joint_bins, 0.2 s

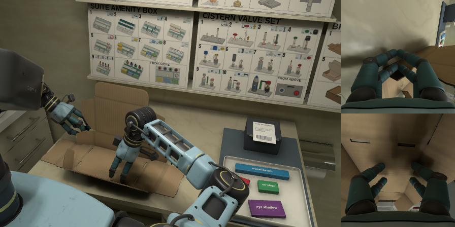R joints 66 22 -68 90 -104 84 61, 483 13 24, 0 34 -94, -100 -1 0, 52, tips 19 -34 131, 19 34 131, -19 35 131, -19 -34 131. L joints 89 35 -111 42 -25 71 -105, 625 212 43, 8 -73 -68, -13 -69 72, 0, tips 18 4 130, 19 -9 131, -19 -8 130, -19 6 130. Torso joints 653. Base. Camera -146 -289 690, 82 18 -55, 24 -97 2

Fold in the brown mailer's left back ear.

128 128 128 128 128 128 128 85 128 128 128 128 128 128 128 128 128 128 128 128 136 146 126 171 124 114 141 0 128 128 128 128 128 128 128 128 128 128 128 128 128 128 128 128
